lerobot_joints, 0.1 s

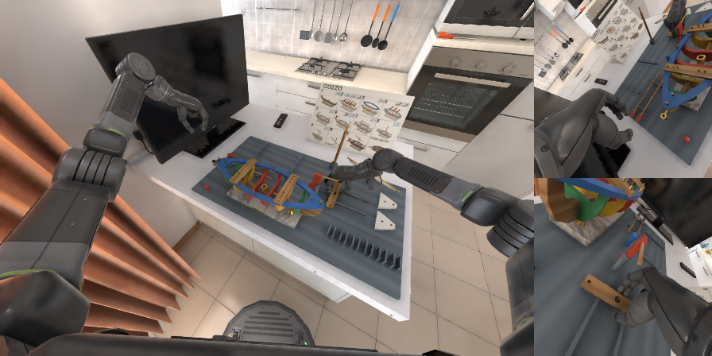R joints 70 49 -86 73 110 -49 -52, 538 -252 924, 0 0 -100, 46 89 0, 33, tips 15 22 125, 24 71 125, 6 71 125, -10 40 66, -21 39 60. L joints 77 28 -33 44 71 -89 -48, 638 288 1134, 0 0 -100, -59 81 0, 25, tips 15 -27 124, 24 -66 125, 6 -67 125, -10 -41 66, -21 -39 60. Torso joints 394. Base. Head 3 47. Camera 73 4 1486, 68 3 -73, 5 -100 0
{"right_j1.pos": 70.2, "right_j2.pos": 48.7, "right_j3.pos": -86.0, "right_j4.pos": 72.9, "right_j5.pos": 109.8, "right_j6.pos": -48.9, "right_j7.pos": -52.3, "right_grip.pos": 35, "right_thumb_x.pos": 14.6, "right_thumb_y.pos": 22.5, "right_thumb_z.pos": 124.9, "right_index_x.pos": 23.8, "right_index_y.pos": 70.5, "right_index_z.pos": 125.4, "right_middle_x.pos": 6.5, "right_middle_y.pos": 70.9, "right_middle_z.pos": 125.3, "right_ring_x.pos": -9.8, "right_ring_y.pos": 40.0, "right_ring_z.pos": 66.0, "right_little_x.pos": -21.5, "right_little_y.pos": 39.4, "right_little_z.pos": 59.5, "left_j1.pos": 77.3, "left_j2.pos": 27.8, "left_j3.pos": -32.6, "left_j4.pos": 43.7, "left_j5.pos": 71.0, "left_j6.pos": -89.3, "left_j7.pos": -48.5, "left_grip.pos": 26, "left_thumb_x.pos": 14.9, "left_thumb_y.pos": -27.0, "left_thumb_z.pos": 124.4, "left_index_x.pos": 23.6, "left_index_y.pos": -66.4, "left_index_z.pos": 125.4, "left_middle_x.pos": 6.5, "left_middle_y.pos": -66.8, "left_middle_z.pos": 125.1, "left_ring_x.pos": -10.0, "left_ring_y.pos": -40.5, "left_ring_z.pos": 65.9, "left_little_x.pos": -21.1, "left_little_y.pos": -38.6, "left_little_z.pos": 59.7, "t1.pos": 394.2, "forward.pos": 0.0, "left.pos": 0.0, "turn_left.pos": 0.0, "pan.pos": 2.8, "tilt.pos": 46.9}

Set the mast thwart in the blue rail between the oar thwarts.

{"right_j1.pos": 69.4, "right_j2.pos": 48.4, "right_j3.pos": -85.9, "right_j4.pos": 72.4, "right_j5.pos": 109.7, "right_j6.pos": -48.3, "right_j7.pos": -52.8, "right_grip.pos": 35, "right_thumb_x.pos": 14.7, "right_thumb_y.pos": 22.9, "right_thumb_z.pos": 125.0, "right_index_x.pos": 23.8, "right_index_y.pos": 70.1, "right_index_z.pos": 125.4, "right_middle_x.pos": 6.5, "right_middle_y.pos": 70.7, "right_middle_z.pos": 125.2, "right_ring_x.pos": -9.8, "right_ring_y.pos": 40.0, "right_ring_z.pos": 66.0, "right_little_x.pos": -21.2, "right_little_y.pos": 39.0, "right_little_z.pos": 59.2, "left_j1.pos": 77.3, "left_j2.pos": 27.8, "left_j3.pos": -32.6, "left_j4.pos": 43.7, "left_j5.pos": 71.0, "left_j6.pos": -89.3, "left_j7.pos": -48.5, "left_grip.pos": 26, "left_thumb_x.pos": 15.2, "left_thumb_y.pos": -27.4, "left_thumb_z.pos": 124.4, "left_index_x.pos": 23.6, "left_index_y.pos": -66.1, "left_index_z.pos": 125.4, "left_middle_x.pos": 6.5, "left_middle_y.pos": -66.8, "left_middle_z.pos": 125.1, "left_ring_x.pos": -10.0, "left_ring_y.pos": -40.6, "left_ring_z.pos": 65.9, "left_little_x.pos": -20.8, "left_little_y.pos": -38.6, "left_little_z.pos": 59.8, "t1.pos": 394.3, "forward.pos": 0.0, "left.pos": 0.0, "turn_left.pos": 0.0, "pan.pos": 2.8, "tilt.pos": 46.8}
